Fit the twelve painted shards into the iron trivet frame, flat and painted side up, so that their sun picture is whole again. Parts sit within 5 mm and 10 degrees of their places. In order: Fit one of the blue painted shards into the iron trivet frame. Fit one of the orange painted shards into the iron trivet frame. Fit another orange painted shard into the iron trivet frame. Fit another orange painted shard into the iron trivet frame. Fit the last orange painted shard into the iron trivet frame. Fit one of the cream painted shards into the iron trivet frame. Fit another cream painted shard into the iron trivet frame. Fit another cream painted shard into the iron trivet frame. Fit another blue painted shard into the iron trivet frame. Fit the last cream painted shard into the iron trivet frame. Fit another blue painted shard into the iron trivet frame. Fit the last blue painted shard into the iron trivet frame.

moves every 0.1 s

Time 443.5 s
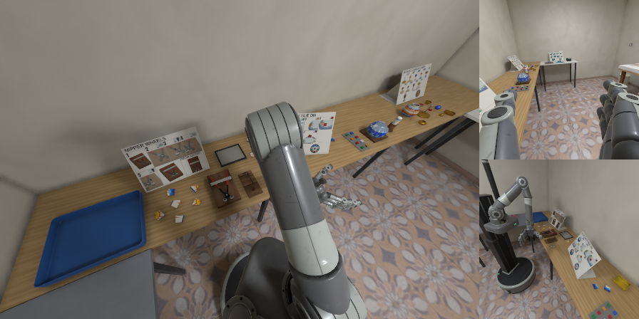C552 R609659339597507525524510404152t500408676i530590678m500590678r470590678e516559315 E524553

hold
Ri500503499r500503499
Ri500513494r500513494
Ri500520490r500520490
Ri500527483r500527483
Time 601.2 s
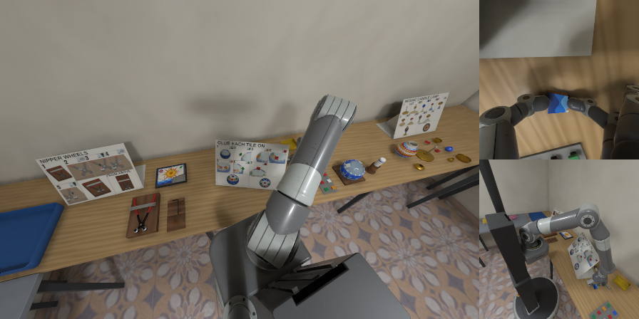C552 R587730401500600500516500599028t500472658i530617664m500524660r470614666e568577353 E475553

R501497500i500492506r500496503
R503494499i500492505
R509492498i500493505r500497502
R515493497
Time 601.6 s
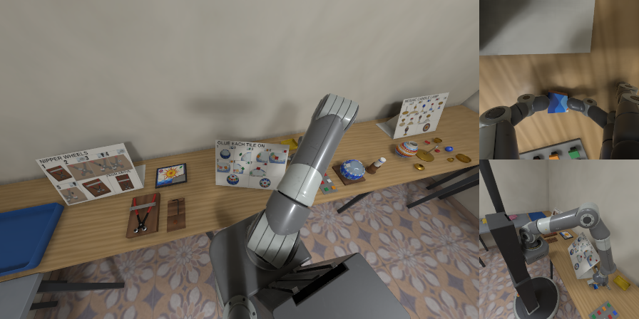C552 R589728401500600500516500599028t500472658i530607671m500523660r470610669e568576352 E475553

R523494496t500511495i500496502r500498501
R529494495i500501499
R529489495i500502499r500498501
R525484496i500498501r500496502
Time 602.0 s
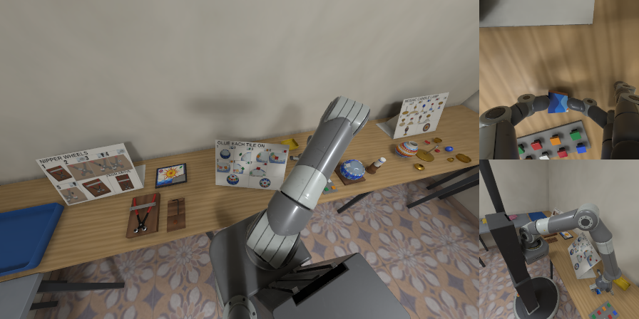C552 R600725399500600500516500599028t500472658i530606671m500523660r470607671e574576347 E475553

R514481498i500497501r500496502
R504479499i500499500r500496502
R499471499i500498501r500495502
R497460499i500495503r500495502
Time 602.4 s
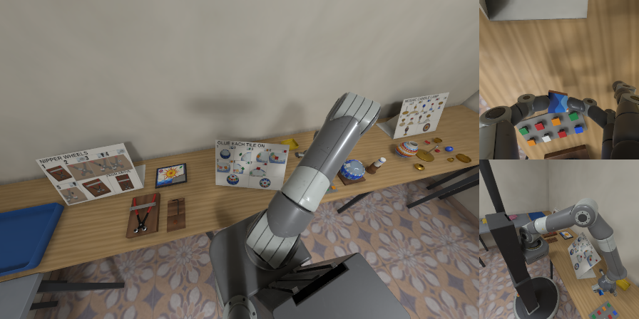C552 R604717398500600500516500599028t500472658i530604672m500523660r470602673e574569343 E475553

R495450499501500499500i500495503r500495502
R492444498502500499500i500497501r500495502e484463475
R487442497502500499500e480461472
R484443496503499498500e475462471
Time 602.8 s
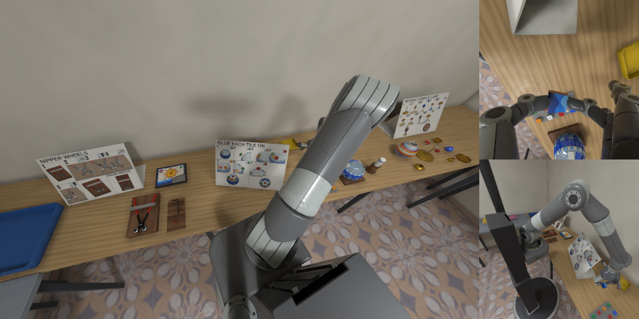C552 R601694398502600503516497599028t500472658i530598675m500523660r470596676e566553332 E475553

R479447496505498497500i500497501
R475451495506499496500
R472455495506499496500
R468460495506498497500
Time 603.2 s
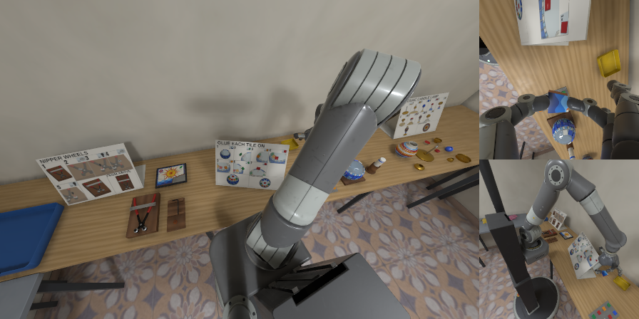C552 R590668396508599513513486598028t500472658i530596676m500523660r470595676e552537318 E475553

R464465495507497497500
R460468495507497498500
R455470495507496499500
R450473495506496500500
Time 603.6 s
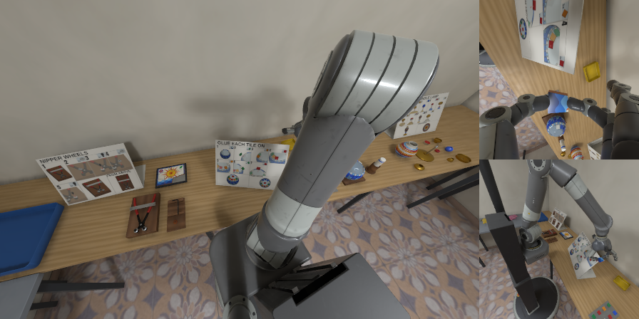C552 R572653394511596525508474596028t500472658i530596676m500523660r470594676e536528302 E475553

R447477495504496501500
R445481496503495502500
R444484496502495504500
R443487497500495505500
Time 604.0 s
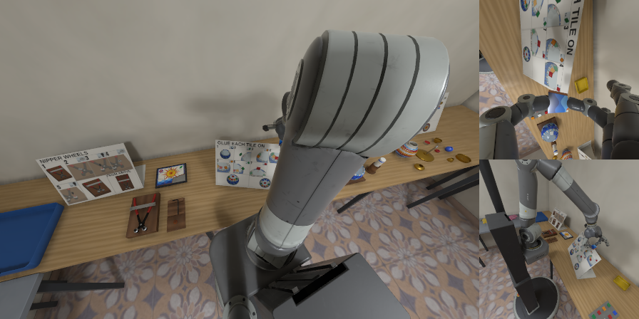C552 R548644391507595531502468595028t500472658i530596676m500523660r470594676e525525289 E475553

R442490497499494505500
R442492498499494505500
R442494498500495506500
R442496498499495506500
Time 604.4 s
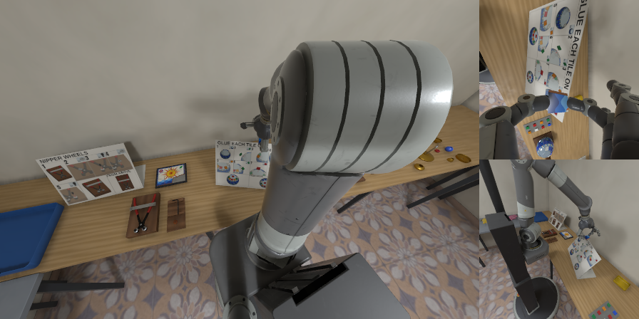C552 R522640390498595531496469595028t500472658i530596676m500523660r470594676e520524283 E475553

R441497499499495506500
R441499499499495506500
R441501499499494505500
R441502499499494505500
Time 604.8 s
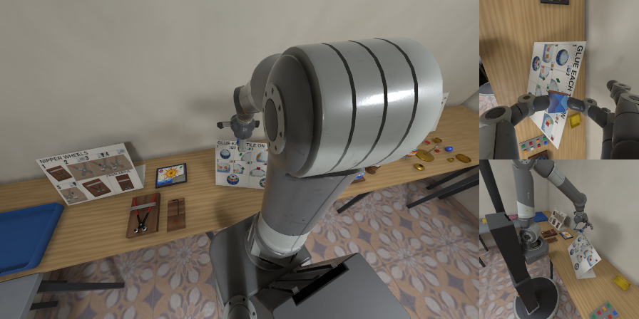C552 R495640389489595529491470595028t500472658i530596676m500523660r470594676e519524284 E475553

R441504499498495506500
R441506499498495505500
R441508500499495505500
R441510500499495505500e503505532
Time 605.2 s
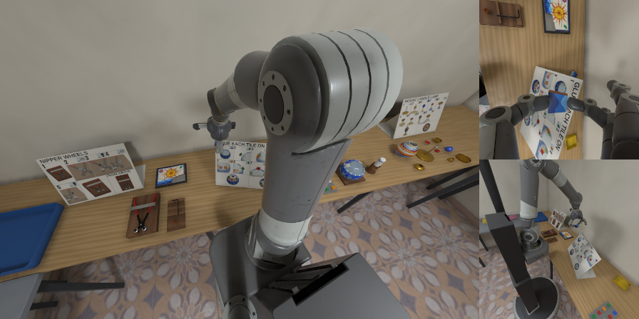C552 R469642388481595526486471595028t500472658i530596676m500523660r470594676e519525294 E475553

R442512499498495504500
R443514500498496503500
R442517499498496502500
R443520499497496500500
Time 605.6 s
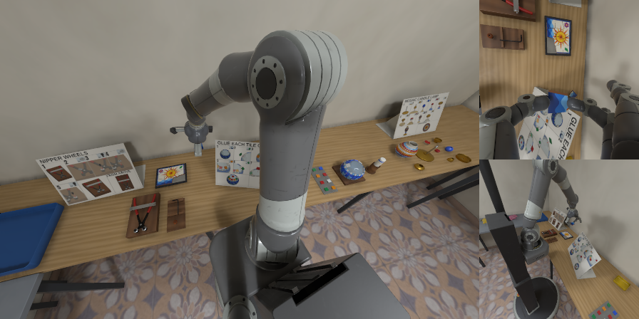C552 R443649387476595521480474595028t500472658i530596676m500523660r470594676e517530311 E475553

R447523500496496498500
R450526500495496496500
R454528499495497495500
R457530499496498494500
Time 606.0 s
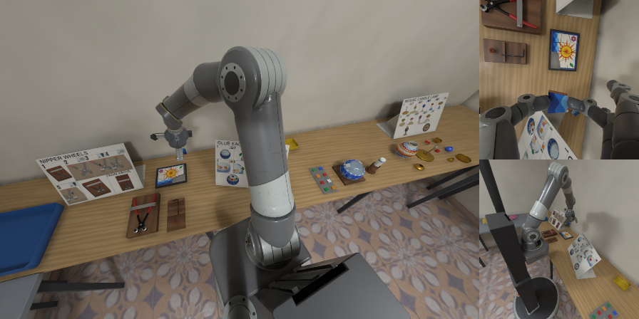C552 R421660386481597512474483595028t500472658i530596676m500523660r470594676e503541329 E475553

R462533499496498494500
R465537500496498494500
R469541500497498493500
R472545499497499493500e463541520
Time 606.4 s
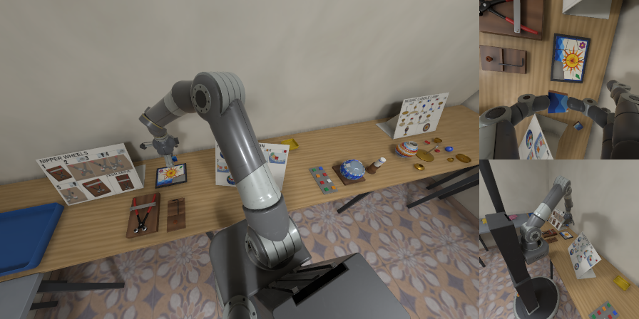C552 R405677385492600505470493595028t500472658i530596676m500523660r470594676e484557340 E475553

R475549499497499495500
R480553500498499496500
R485557500499500497500
R488557499500500498500
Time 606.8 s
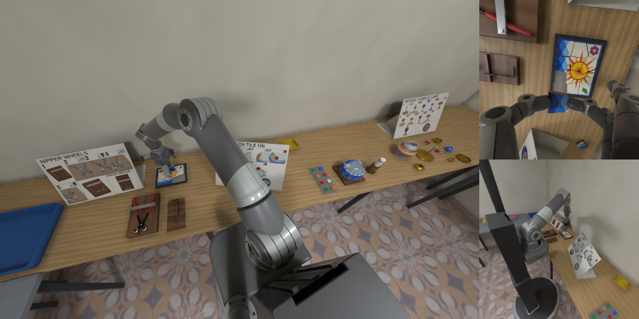C552 R396700385500600500469500595028t500472658i530596676m500523660r470594676e470577347 E475553

R493552500
R497542500
R500523501
R501506500500500501500
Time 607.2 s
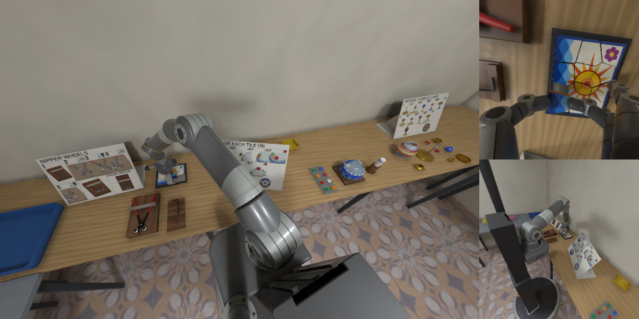C552 R394719384501600500468500595028t500472658i530596676m500523660r470594676e464590349 E475553

hold
hold
R500508501
R499515501
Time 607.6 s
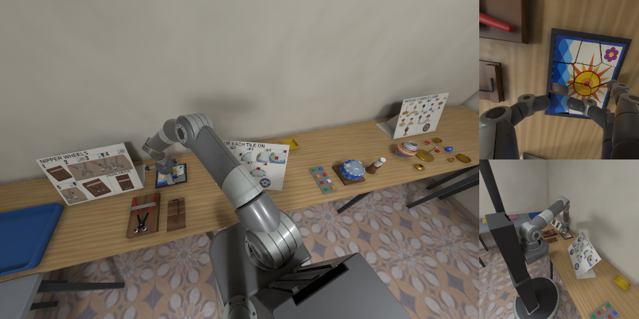C552 R393720385500600500468500595028t500472658i530596676m500523660r470594676e463590350 E475553

R500511500
hold
hold
hold
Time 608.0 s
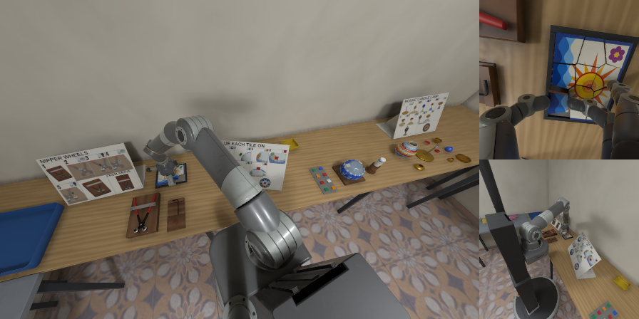C552 R393722385500600500468500595028t500472658i530596676m500523660r470594676e463592350 E475553

Rt500510495i500507496r500506497
Ri500510495r500510495
R500500500i500510495
Ri500509495r500509495
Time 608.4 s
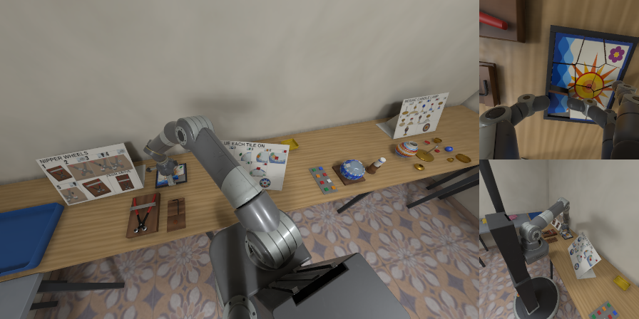C552 R393722385500600500468500595028t500472658i530604671m500523660r470603672e463592350 E475553

Ri500509494r500509494
Ri500509494r500509494
Ri500509494r500509494
Ri500509493r500509494
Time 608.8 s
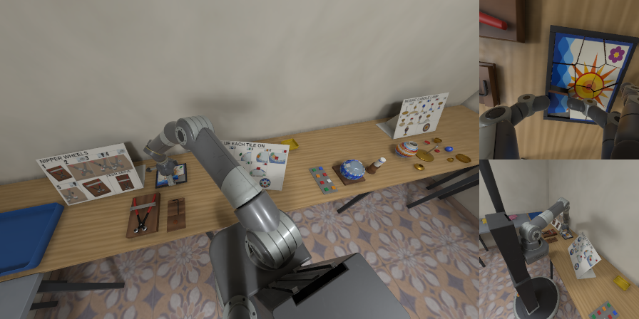C552 R393723385500600500468500595028t500472658i530614666m500523660r470612666e463592350 E475553

hold
hold
R500503500500503501500
R500506501499505501500
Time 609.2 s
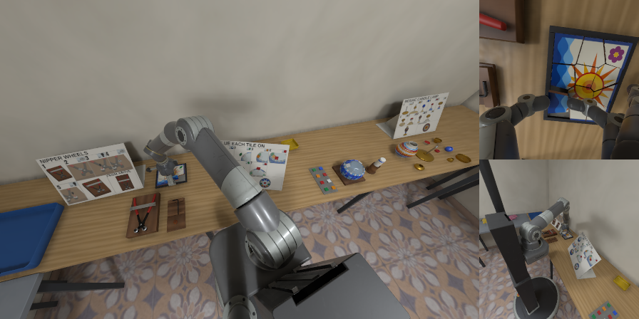C552 R393723385500600500470500595028t500472658i530621660m500523660r470619662e463593350 E475553

R501507501499504501500
R500506500
R500504499
R499503500
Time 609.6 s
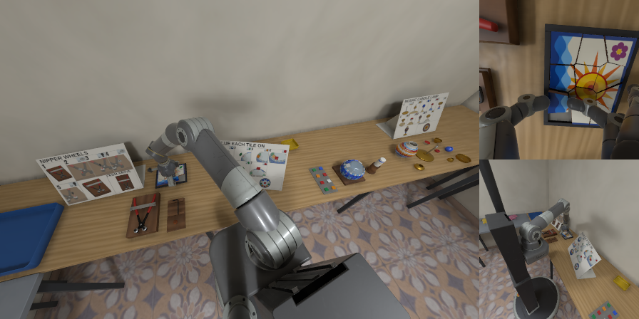C552 R393726385499600499474501596028t500472658i530621660m500523660r470619662e463595351 E475553

R499502501
R499502500
R500502500
hold
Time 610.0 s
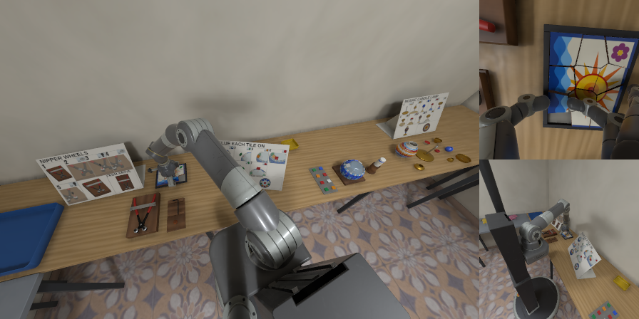C552 R393727385499600499474501596028t500472658i530621660m500523660r470619662e462596351 E475553

hold
R500500500
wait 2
Rt500505498i500502499m500492497r500503497
Rt500501500i500501500m500499500r500501500
Rt500498500i500499501m500501500r500499501
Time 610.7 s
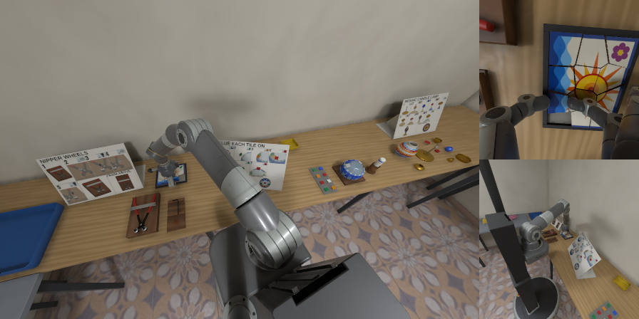C552 R393727385499600499474501596028t500472659i530623658m500523660r470620660e462596351 E475553

Rt500497500m500503500r500498502
Rt500495500m500505500
Rt500497500i500501498m500505500
Rr500502498
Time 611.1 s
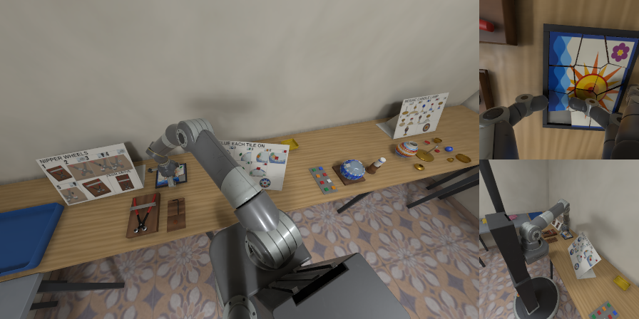C552 R393727385499600499474501596036t500468658i530621660m500528660r470617664e462596351 E475553

hold
Rr500501499
Ri500501500r500504496
Rr500505495
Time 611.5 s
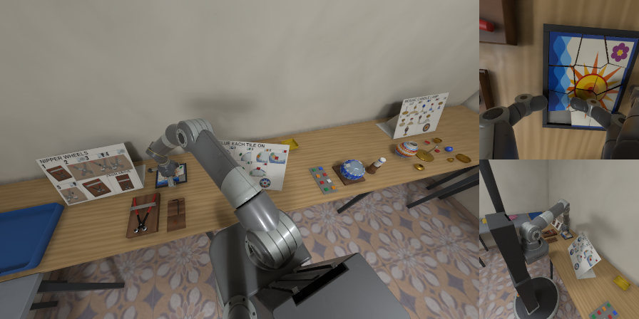C552 R393727385499600499474500596038t500468658i530623658m500529660r470615665e462596351 E475553

Rr500506495
Rr500507494
Rr500508493
Ri500501499r500506495
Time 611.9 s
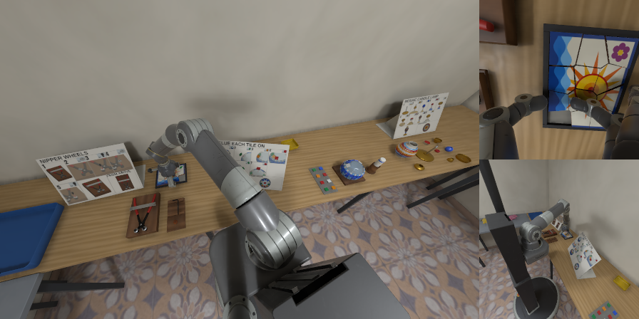C552 R393727385499600499474500596038t500468658i530623659m500529660r470619662e462596351 E475553

R500496500t500495500m500505500e503499502
R500489500r500505496
R501478501t500496500i500501499
R503466502500499500500
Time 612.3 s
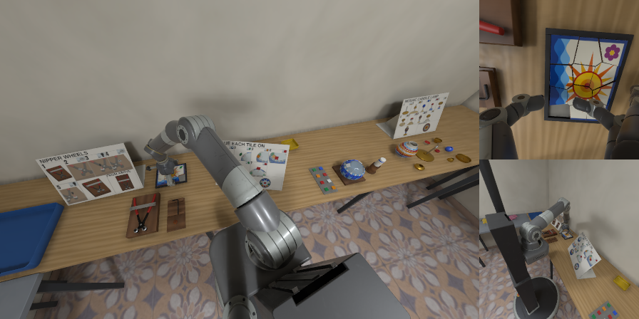C552 R393722385499600499474500596046t500464658i530624658m500534661r470623659e464592351 E475553

R505457507500496500500r500502498
R509451513500492500500
R513452520501486500500
R518458526501479499500r500503497
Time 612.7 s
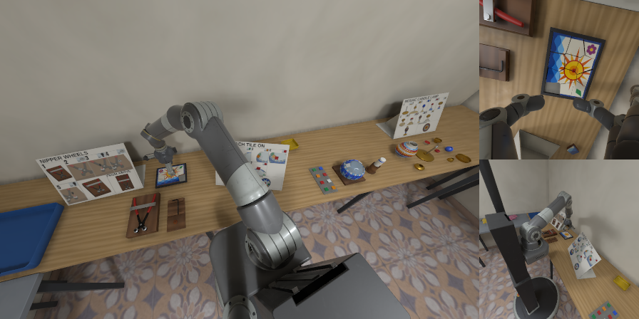C552 R398699392498600501457498590047t500463658i530624657m500534661r470622659e471579350 E475553

R521467530501475499500
R521475533501473500500
R523481534501472499500e521501513
R524486533501472499500
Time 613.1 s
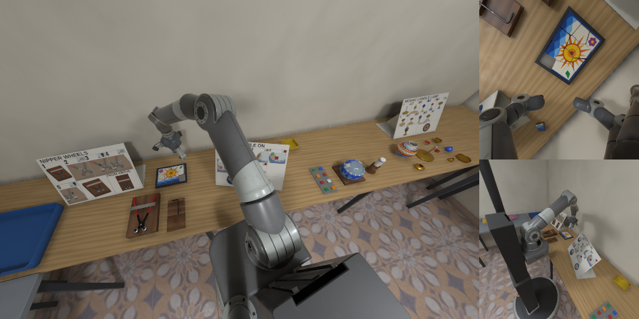C552 R406689405498600502427497568047t500463658i530624657m500534661r470622659e481576354 E475553

R524490532500472499500
R525492531500471499500
R525494530501471499500
R527496530501471499500
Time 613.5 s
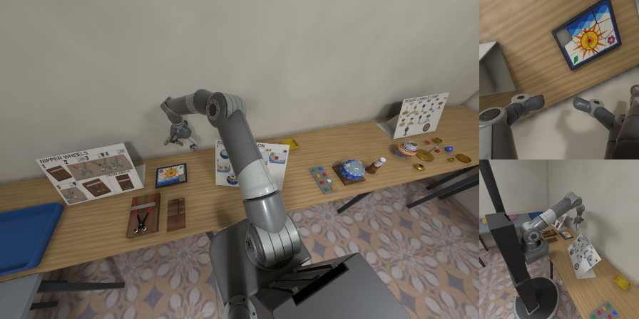C552 R419685421498600502403498524047t500463658i530624657m500534661r470622659e489578359 E475553

R528498528501470499500
R529499527501470499500
R531501525500469499500
R531504523500469499500
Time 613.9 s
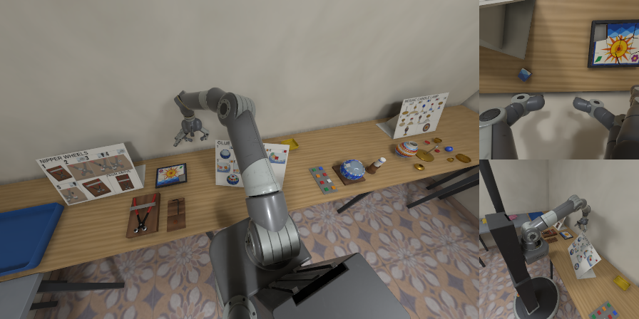C552 R432685433499600502403499476047t500463658i530624657m500534661r470622659e496582364 E475553

R533506521501469499500
R535508518501469499500e525507509
R537513513500469499500
R538518509500470499500
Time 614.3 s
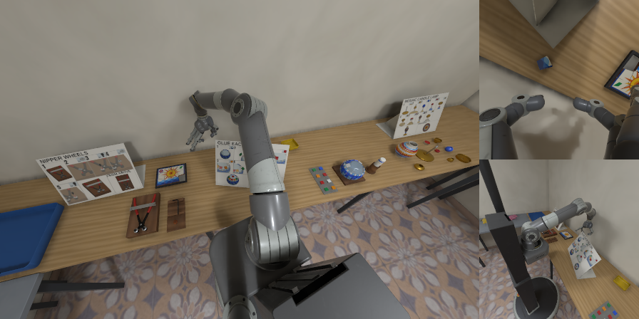C552 R448690440499600502425500434047t500463658i530624657m500534661r470622659e506585368 E475553

R537525504500472499500
R536534498499476499500
R530539495499483500500
R519539495500491500500
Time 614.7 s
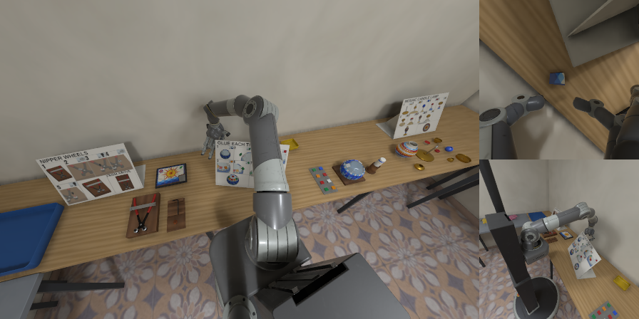C552 R461703439499600500449500414047t500463658i530624657m500534661r470622659e517590371 E475553

R510533496500496500500
R504525498
R502515499
hold
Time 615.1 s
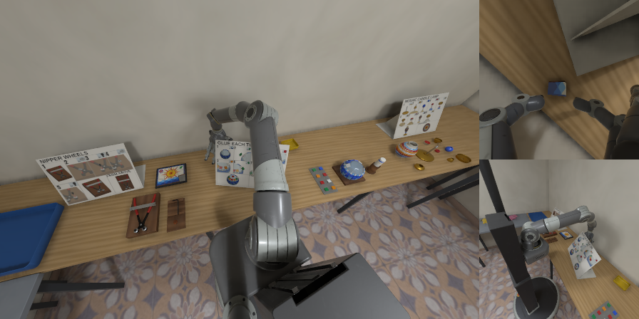C552 R464715438499600500452500412047t500463658i530624657m500534661r470622659e518595372 E475553

hold
hold
hold
R500508501
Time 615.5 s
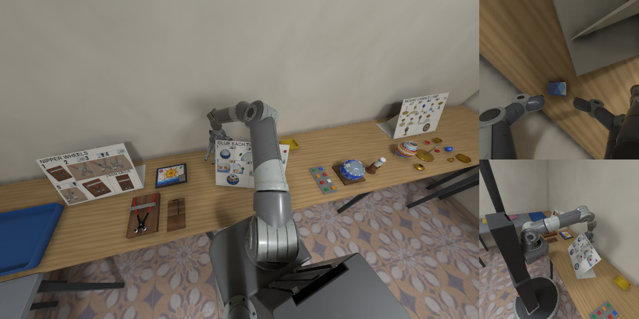C552 R464715438499600500452500412047t500463658i530624657m500534661r470622659e518595373 E475553

R500516502
R500524502
R501527502500501499500e496522505
R501524501
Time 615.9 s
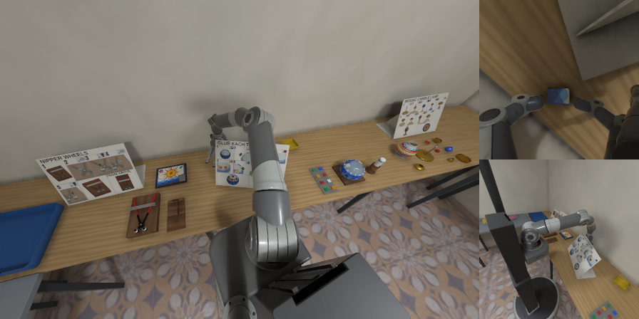C552 R464726439500600500451500413047t500463658i530624657m500534661r470622659e517603374 E475553

R500517501
R500510500
R500506500
R500504500
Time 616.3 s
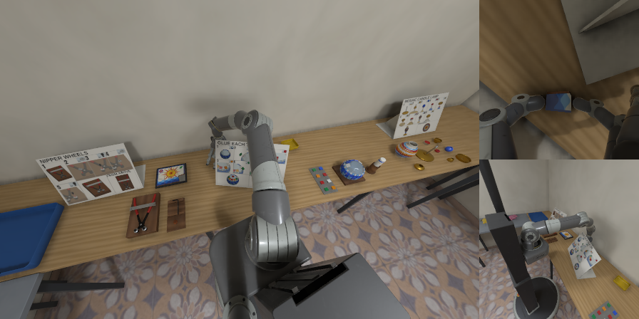C552 R464730439500600500451500413047t500463658i530624657m500534661r470622659e516607375 E475553

hold
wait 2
Rt500504500m500496500r500503497
hold
Rm500494500
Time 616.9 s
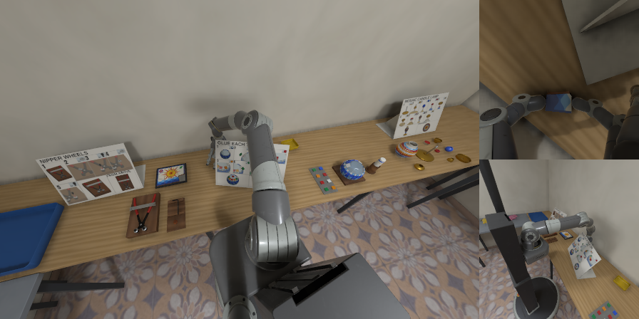C552 R464731439500600500451500413044t500465658i530624657m500532661r470622660e516607375 E475553

Rt500505500m500495500r500503497
Rt500506500m500494500
Rt500501499m500499499
Rt500504497i500497503m500492496r500502498
Rt500508496i500494505m500487494r500498501
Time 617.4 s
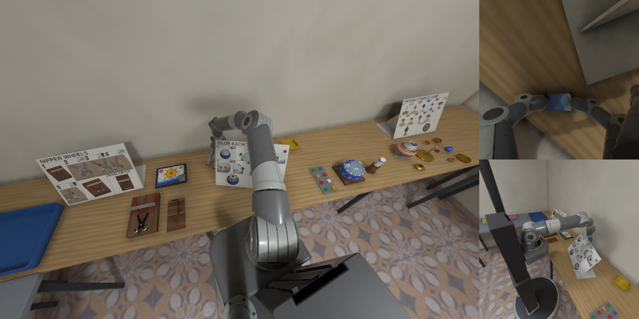C552 R464730439500600500451500413038t500468659i530624657m500529660r470621661e516607375 E475553

Rt500511495i500493506m500484492r500494504
Ri500492506m500484493r500493505
R500496500i500492506m500483493r500496503
R500488500i500492506r500498502
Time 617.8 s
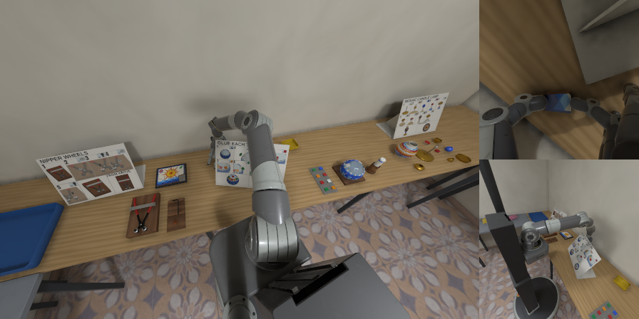C552 R464730439500600500451500413037t500468658i530615665m500528660r470609669e516606375 E475553

R500477501i500492505
R499465501i500492505r500500499
R498454503501501501500i500492505r500499500
R496446505502503501500i500492505r500497502
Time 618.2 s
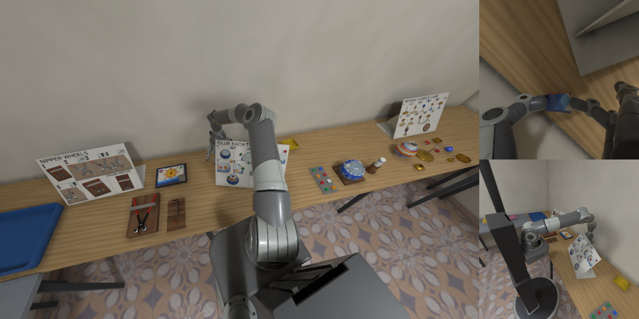C552 R464718440500600501451501413037t500468659i530606671m500528660r470608670e518596373 E475553

R493444506504507502500i500492504r500493504e505467490
R488447506505511503500e504469489
R485454505506516504500r500497502
R481462502506519505500i500497501r500497501
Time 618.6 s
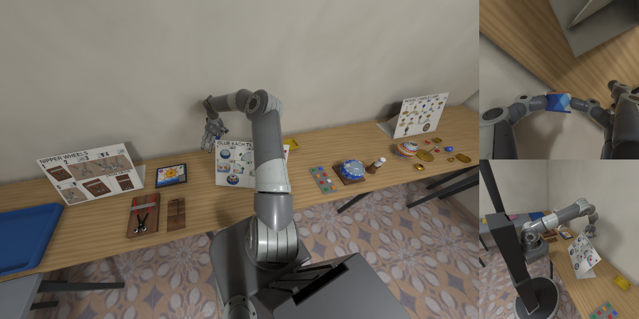C552 R459692443496599510437505423037t500468659i530597675m500528660r470602674e519581367 E475553

R479471498506521506500
R477476496506523507500
R475481493504524508500r500497501
R472484489503526510500r500496502
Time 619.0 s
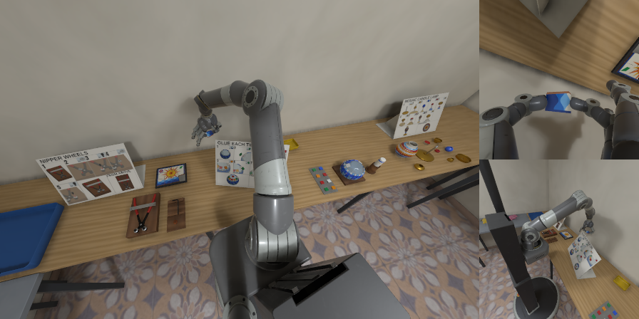C552 R450682442491598520416503446037t500468659i530595676m500528660r470599675e516571362 E475553

R470488485502527510500
R470491482499528510500e487487490
R468494478497529510500e485490491
R468497476495530510500
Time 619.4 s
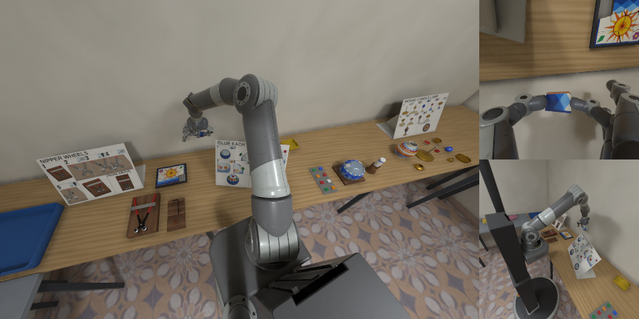C552 R434677433486596525401488492037t500468659i530595676m500528660r470595676e509565357 E475553

R468499473494530510500
R468501470493530509500
R470504469492529507500
R471507469491528505500
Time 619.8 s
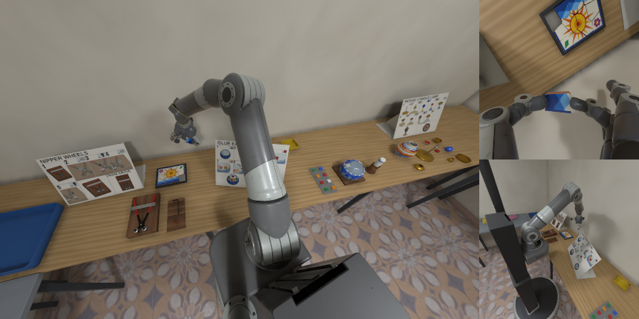C552 R420677420484596522411477539037t500468659i530595676m500528660r470595676e499562352 E475553

R473510468490528503500
R476513468490527502500
R478517469490525500500
R481521469490523499500
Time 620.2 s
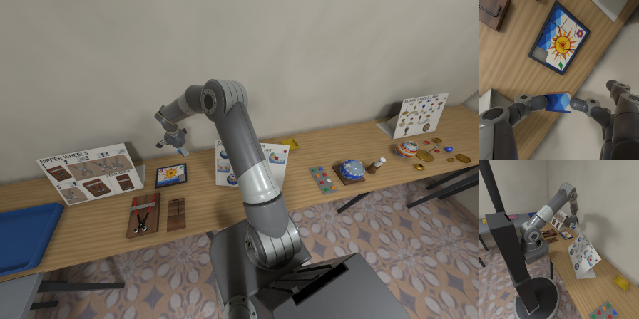C552 R410683406489599513436483575037t500468659i530595676m500528660r470595676e487564350 E475553

R484527471491521497500
R487534472492519496500e476521502
R490541475494516496500e478525504
R494549479495512497500
